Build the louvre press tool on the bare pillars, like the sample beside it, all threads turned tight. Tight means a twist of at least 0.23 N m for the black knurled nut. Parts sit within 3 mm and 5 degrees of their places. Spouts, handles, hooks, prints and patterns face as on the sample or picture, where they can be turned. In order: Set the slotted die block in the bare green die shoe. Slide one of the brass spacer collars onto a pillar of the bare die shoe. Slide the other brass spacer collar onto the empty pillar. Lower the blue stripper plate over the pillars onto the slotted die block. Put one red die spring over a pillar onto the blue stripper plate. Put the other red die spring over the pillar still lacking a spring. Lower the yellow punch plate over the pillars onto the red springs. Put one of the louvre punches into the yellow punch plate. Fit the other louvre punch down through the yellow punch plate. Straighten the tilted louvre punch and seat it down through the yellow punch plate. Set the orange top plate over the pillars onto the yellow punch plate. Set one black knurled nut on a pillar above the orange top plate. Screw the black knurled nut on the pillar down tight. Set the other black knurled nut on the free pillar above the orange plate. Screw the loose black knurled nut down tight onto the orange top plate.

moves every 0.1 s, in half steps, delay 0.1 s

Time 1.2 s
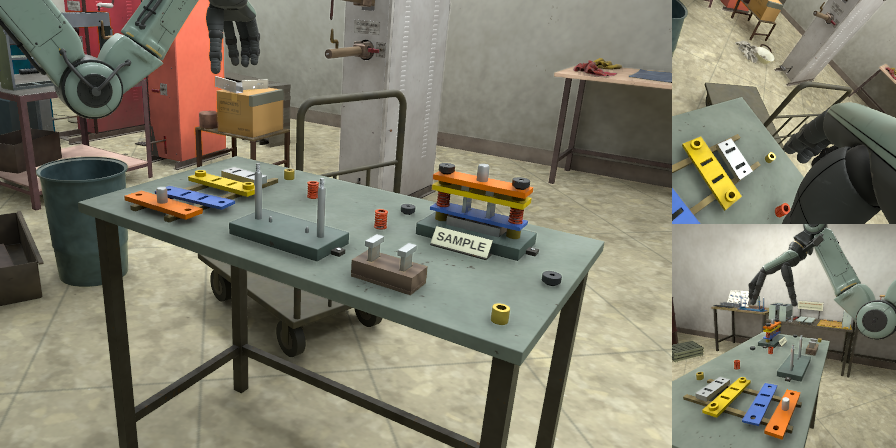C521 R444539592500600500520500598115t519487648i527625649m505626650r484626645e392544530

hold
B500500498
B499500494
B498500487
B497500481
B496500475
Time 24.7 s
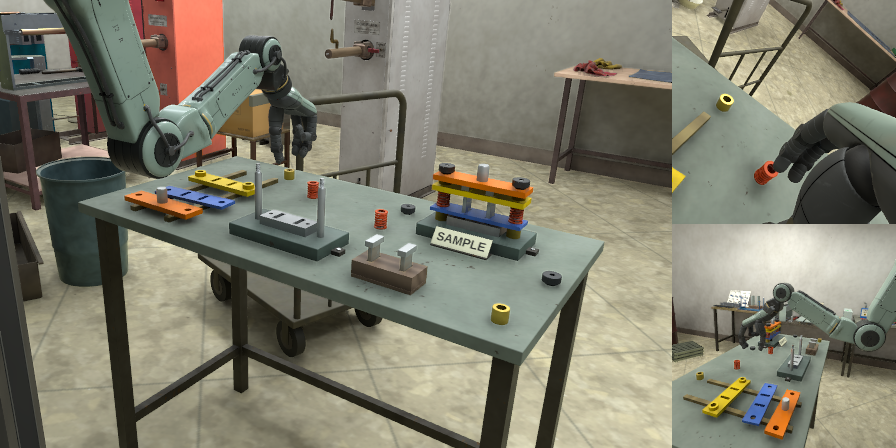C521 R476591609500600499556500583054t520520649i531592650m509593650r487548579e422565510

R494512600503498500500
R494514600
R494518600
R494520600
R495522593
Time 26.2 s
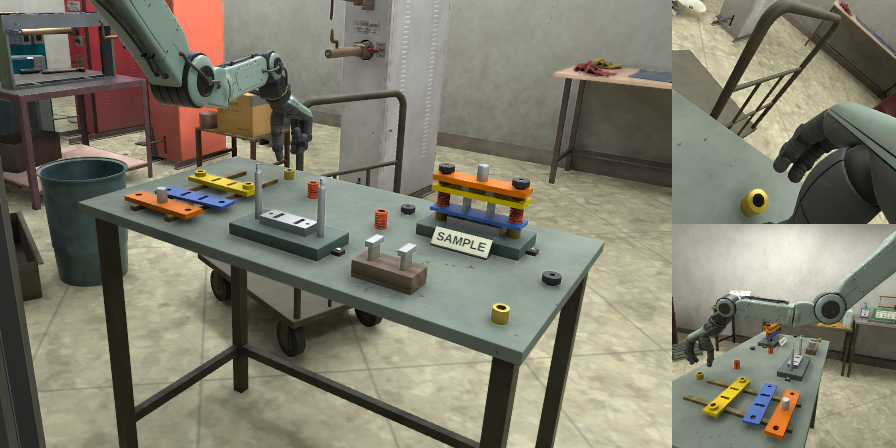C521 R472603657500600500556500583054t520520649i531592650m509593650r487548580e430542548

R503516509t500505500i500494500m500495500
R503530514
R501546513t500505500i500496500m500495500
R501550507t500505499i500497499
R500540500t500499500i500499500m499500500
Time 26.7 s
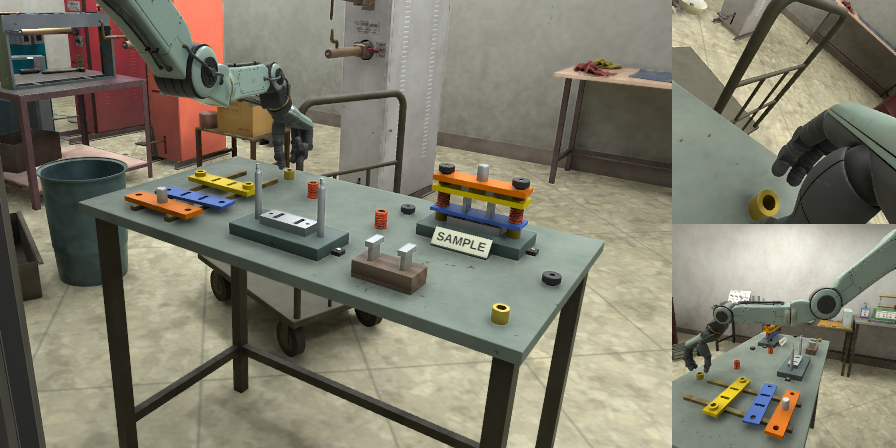C521 R472612659500600500556500583043t520525649i531586650m509587650r487548580e431539552

R500524500t500499500i500499500m499500500
Rt500508499i499496500m500495499r500500498
Rt500501500i500501500m500499500r500500501
R500500500i500501500r500500501
Rr500500501
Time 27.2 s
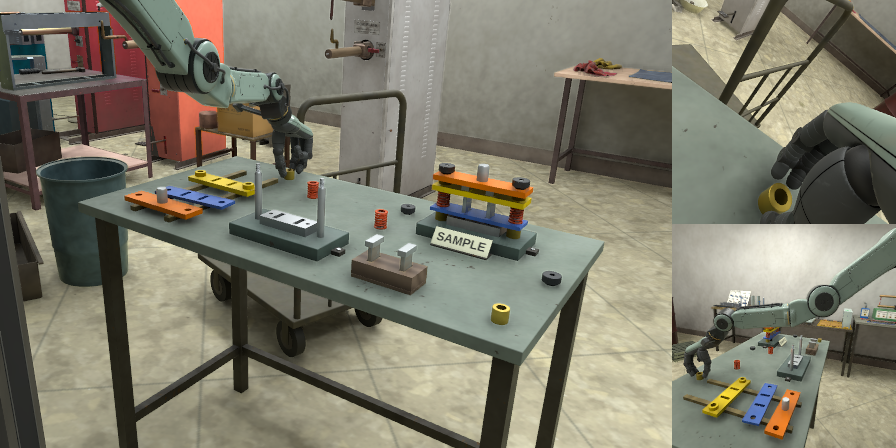C521 R473616660500600500556500583036t520529648i530584650m508584649r487548579e431537554

Rt500501500i500497500m500498500
Rt500504500i500495500m500495500
Rt500505500i500495500
Rt500504500i500495500m500495500
Rt500504500i500495500m500495500
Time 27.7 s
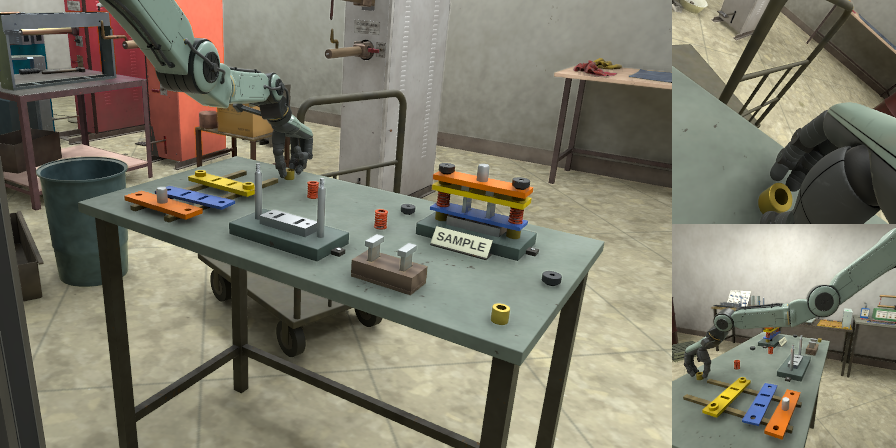C521 R473616660500600500556500583031t520531648i531580650m508581650r487548580e431537554

Rt500503500i500495500m500495500
Rt500504500i500495500m500495500
Rt500504500i500495500m500495500
Rt500499500i500499500m500495500
Rt500503499i500498499m500499499
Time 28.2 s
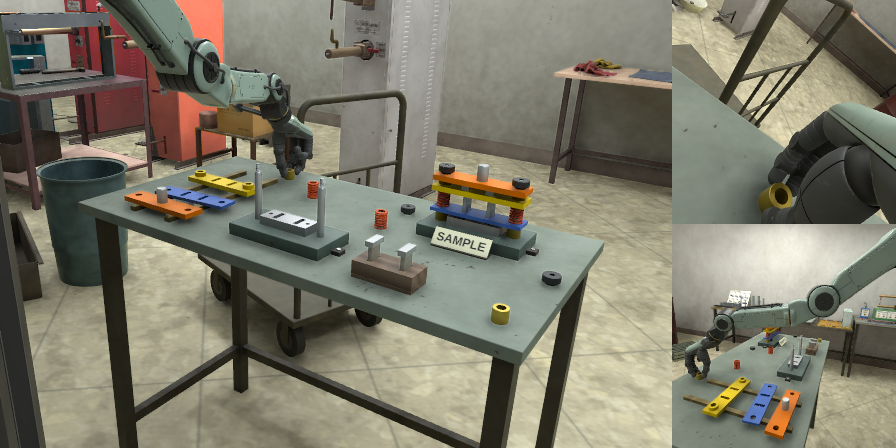C521 R473616660500600500556500583022t520534649i531574650m508575650r487548580e431537554

Rt501508498i499496499m500498499r500501498
Rt501513497i499495498m500497498r500500496
R500496500
R500482500t501512497i499494498m500495498r500500496
R500466497r500500497
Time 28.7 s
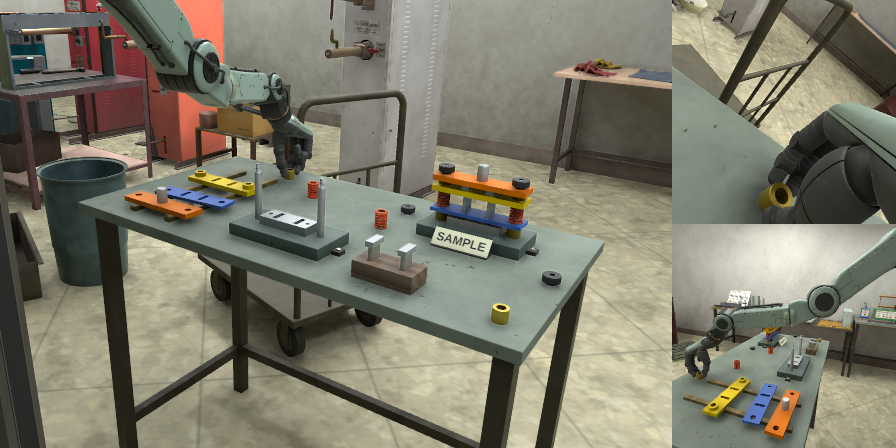C521 R473616660500600500556500583020t520535648i531574650m508574650r487548576e431537553

R499450487i499493498r500500497
R498440480t501512497m500494498r500500497
R498440469r500501497
R495446455r500501497
R494452445r500501497
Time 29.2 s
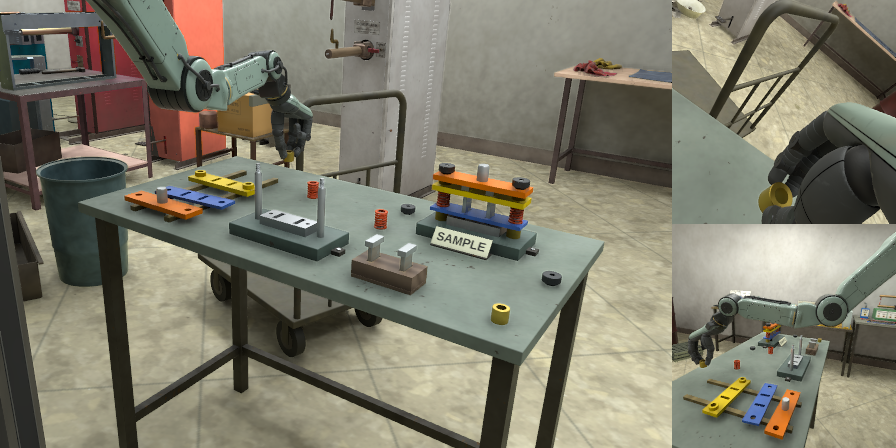C521 R472601654500600501556499583020t520535648i531574650m508574650r487549571e429544546

R493454435
R492456425r500501498
R492460414
R491464406
R489466402r499501499
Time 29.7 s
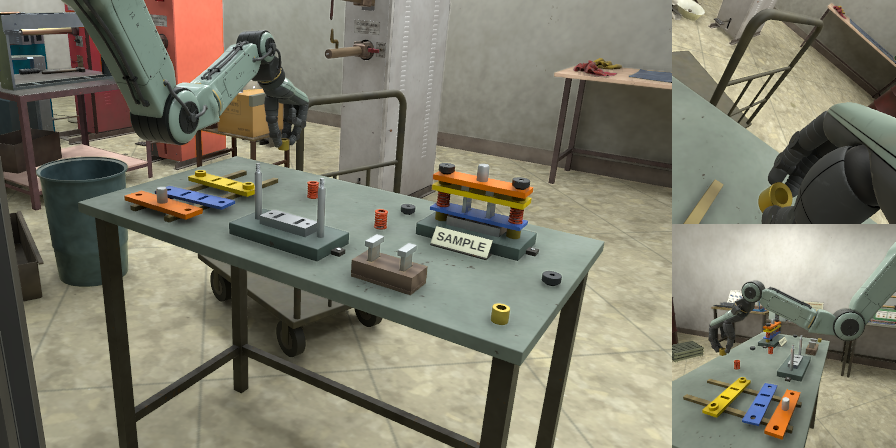C521 R470588631501600501556498583020t520535648i531574650m508574650r487550568e424558527

R489470399
R489474397
R489476397
R489478397
R489482397
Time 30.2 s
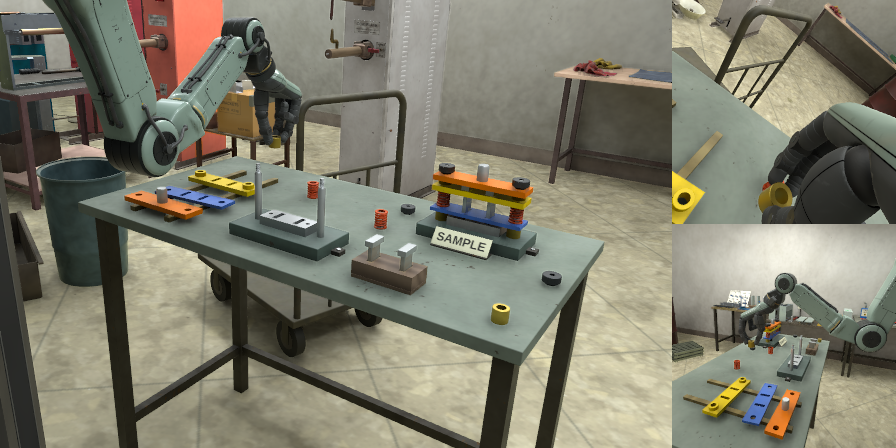C521 R467581605501600502556498583020t520535648i531574650m508574650r486551567e420564511

R489484397
R489486397
R488488398
R491492401
R492496416
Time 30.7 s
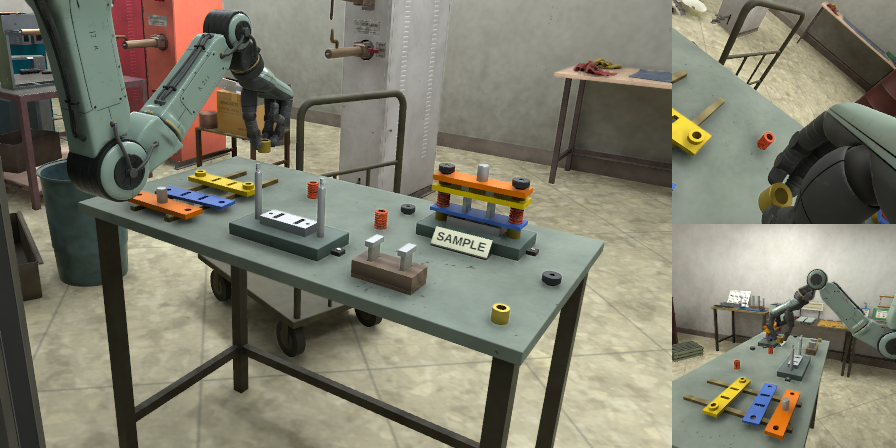C521 R463576574500600501556499583020t520535648i531574650m508574650r486551567e409569488

R494502439
R496504465
hold
hold
hold
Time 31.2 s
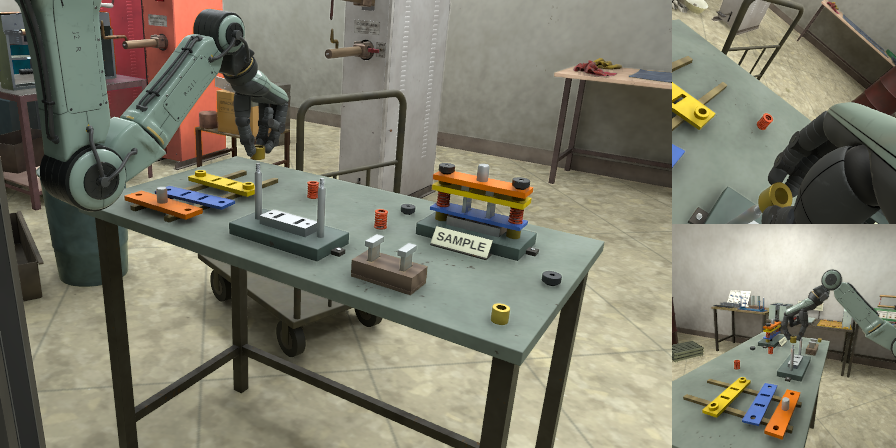C521 R462577565500600501556499583020t520535648i531574650m508574650r486551567e405569483

hold
R500512497
R500524497497500500500
R500528500
R501528501
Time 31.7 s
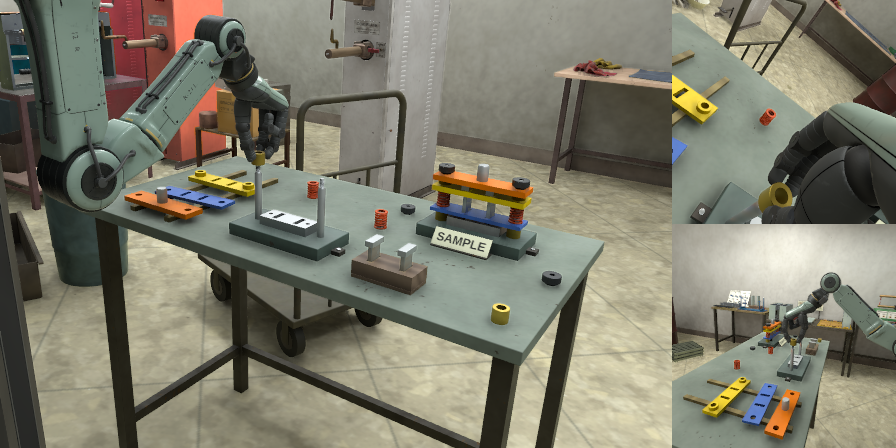C521 R463580565500600499556501583020t520535648i531574650m508574650r486551567e404569482

R500530500
R499534499
R499546499
R500556500
R500564500
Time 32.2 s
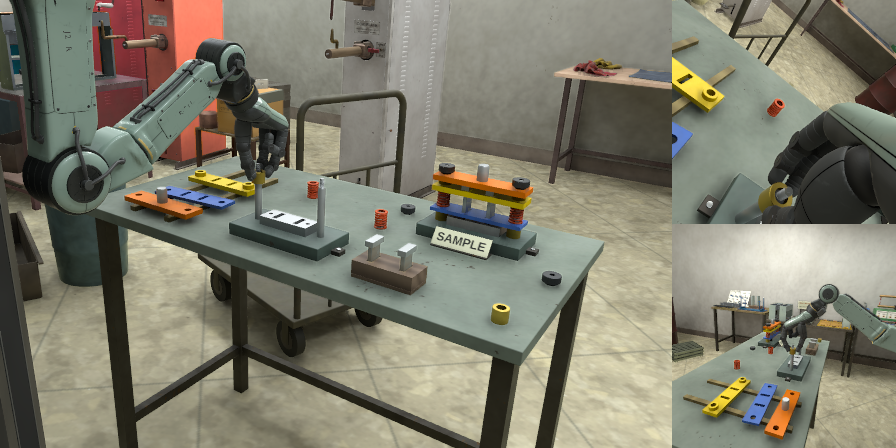C521 R462591565500600499556501583020t520535648i531574650m508574650r486551567e401569477

R500566500
R500560500
R500552500
R500538500
R500524500
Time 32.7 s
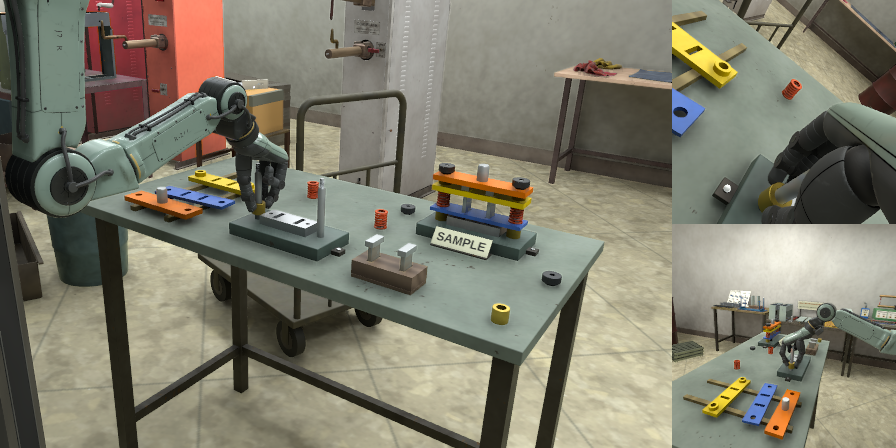C521 R463608565500600499556501583020t520535648i531574650m508574650r486551567e397569473

R500510500
hold
hold
R500502500
Rt502510498i499495499m499495498
Rt500503499i500498499m500498499
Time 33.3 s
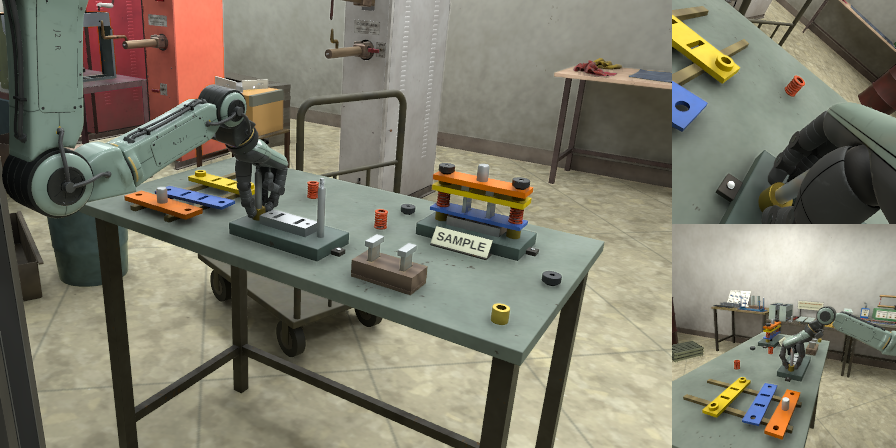C521 R463610565500600499556500583020t520535648i531574650m508574650r486551567e396568472

Rt500499500i500501500m500501500
hold
Ri500501500m500501500
Rt500499500i500501500m500501500
Rt500497500i500503500m500504500
Rt500493500i500508500m500510500r500499504
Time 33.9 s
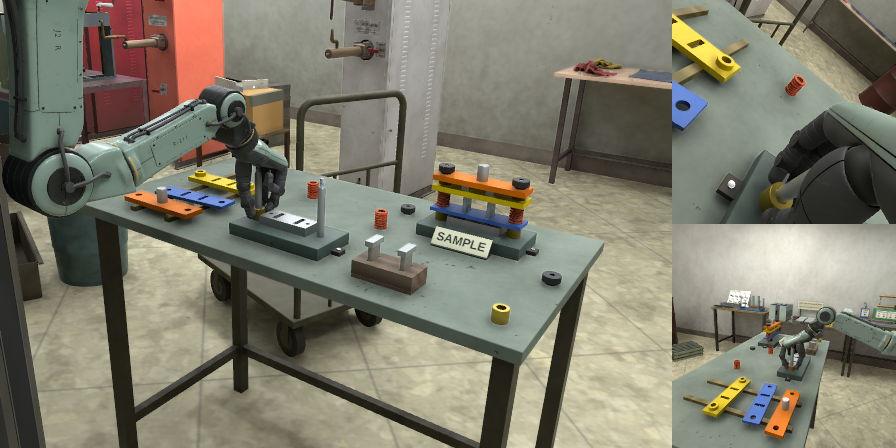C521 R462610565500600499556501583025t520532649i531576650m508576650r486551567e396568472

Rt500492500i500509500m500510500r500499506
Rt500496500r501499506
Rr501499507
Rr500499506
R501498499r500499505
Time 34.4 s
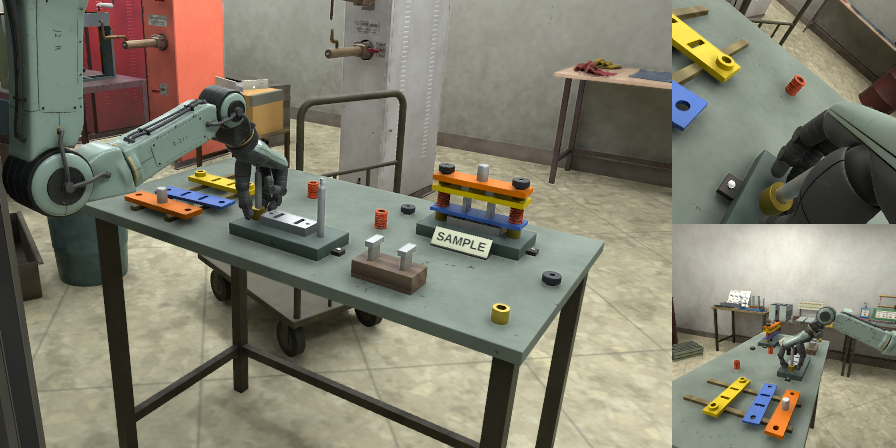C521 R462610565500600499556501583040t520526649i531585650m508586650r487549575e396568472

R500486500r500499503
R500470500
R500446500
R500422500
R500404500
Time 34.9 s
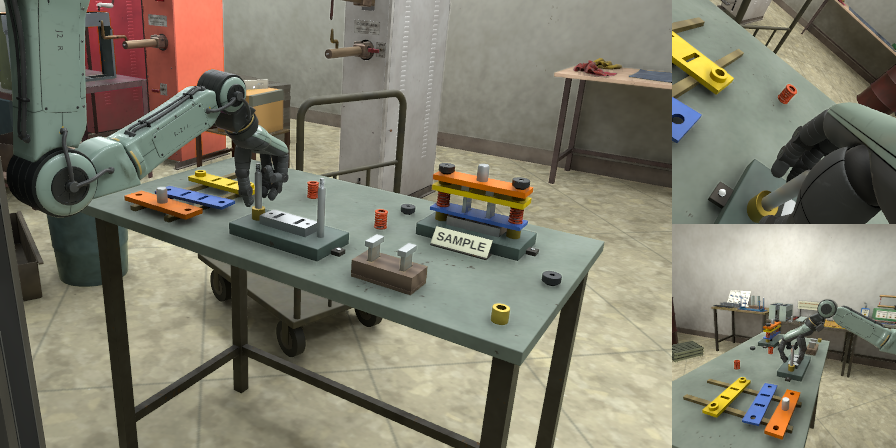C521 R463598565500600500556500583040t520526649i531585650m508586650r487548580e398569474

R504400496
R526420478
R550448457
R568472443
R575486436
